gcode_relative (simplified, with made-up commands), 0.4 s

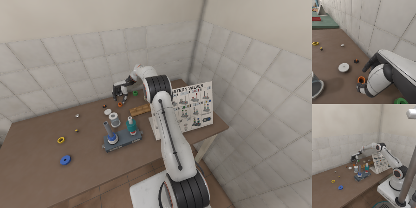R 779 106 55, -27 32 -91, 77 64 0, 28, tips 21 32 176, 22 101 179, 9 61 106, -14 57 94, -31 55 85. Base. Camera 17 124 737, 64 -28 -71, -40 -92 0

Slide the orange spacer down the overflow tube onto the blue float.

G91 G1 X0.5 Y-0.5 Z-16.9 A0.0 B0.0 C0.0 S27.6
